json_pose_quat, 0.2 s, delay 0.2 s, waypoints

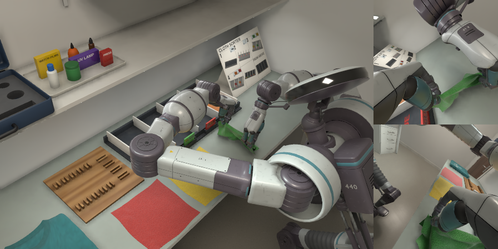R 446 -118 66, 0 0 -100, -3 100 0, 0, tips 25 56 152, 30 76 153, 5 62 155. L 607 -114 107, 0 -3 -100, -4 100 -3, 0, tips 22 -51 152, 30 -67 155, 5 -62 153. Base. Camera -143 965 1131, 53 -57 -63, -72 -69 2
{"right": {"position": [0.446, -0.118, 0.066], "rotation": [0.001, 0.015, -1.000, 0.001], "gripper": 0.000, "thumb": [0.025, 0.056, 0.152], "index": [0.030, 0.076, 0.153], "middle": [0.005, 0.062, 0.155]}, "left": {"position": [0.607, -0.114, 0.107], "rotation": [0.002, 0.019, -1.000, 0.015], "gripper": 0.000, "thumb": [0.022, -0.051, 0.152], "index": [0.030, -0.067, 0.155], "middle": [0.005, -0.062, 0.153]}, "base": [0.000, 0.000, 0.000]}

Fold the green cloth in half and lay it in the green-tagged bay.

{"right": {"position": [0.450, -0.129, 0.046], "rotation": [0.001, 0.016, -1.000, -0.003], "gripper": 0.001, "thumb": [0.025, 0.078, 0.143], "index": [0.030, 0.065, 0.149], "middle": [0.007, 0.053, 0.151]}, "left": {"position": [0.607, -0.121, 0.092], "rotation": [-0.001, 0.019, -0.999, 0.028], "thumb": [0.025, -0.073, 0.143], "index": [0.029, -0.052, 0.148], "middle": [0.006, -0.055, 0.150]}, "base": [0.001, 0.000, 0.000]}
